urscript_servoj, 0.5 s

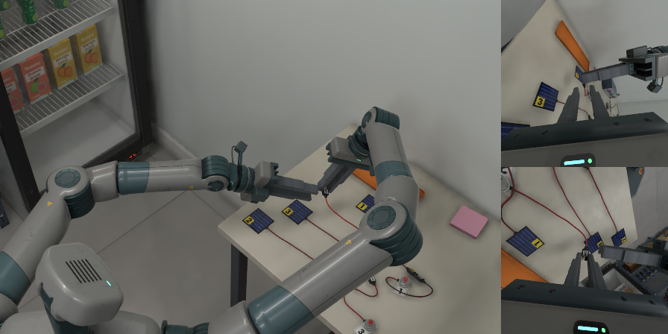R joints -37 124 24 75 143 -78 -9, 598 -519 89, 5 38 -92, -10 92 37, 16. L joints 90 -15 -89 70 -93 23 82, 569 -474 95, 10 -92 -37, -14 -38 91, 26. Torso joints 524. Camera -532 -294 1451, 66 -2 -75, 1 -100 3
servoj([-0.6457, 2.1657, 0.4113, 1.3132, 2.5032, -1.3622, -0.1580]) # right
rq_move(223) # right
servoj([1.5733, -0.2567, -1.5556, 1.2231, -1.6170, 0.3940, 1.4344]) # left
rq_move(203) # left
set_torso([0.524])

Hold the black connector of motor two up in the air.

rq_move(255) # right
servoj([1.5567, -0.3349, -1.5434, 1.1108, -1.5741, 0.4201, 1.3681]) # left
